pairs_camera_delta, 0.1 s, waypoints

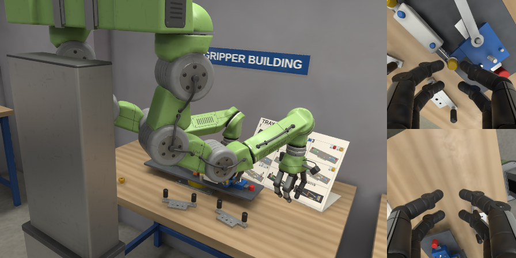R 317 218 1041, -5 95 32, -80 16 -57, 23, tips 19 -19 147, 18 19 147, -18 19 147, -18 -19 146. L 137 201 1249, -4 95 32, 98 -3 22, 22, tips 19 19 146, 18 -19 147, -18 -19 146, -18 19 146. Base. Camera 1534, 4 -95 -32

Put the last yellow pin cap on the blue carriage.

R: position x=+0 y=+0 z=+0 rotation rx=+0.0 ry=-0.7 rz=-0.4 grip=+1 thumb thumb_x=+0 thumb_y=+0 thumb_z=+0 index index_x=+0 index_y=+0 index_z=+0 middle middle_x=+0 middle_y=-1 middle_z=-1 ring ring_x=+0 ring_y=+0 ring_z=+0 | L: position x=+1 y=-21 z=-7 rotation rx=+0.0 ry=+0.4 rz=+0.5 grip=+5 thumb thumb_x=+0 thumb_y=+3 thumb_z=+0 index index_x=+0 index_y=-3 index_z=+0 middle middle_x=+0 middle_y=-4 middle_z=+0 ring ring_x=+0 ring_y=+3 ring_z=+0 | base forward=+0 left=+0 turn_left=+0.0
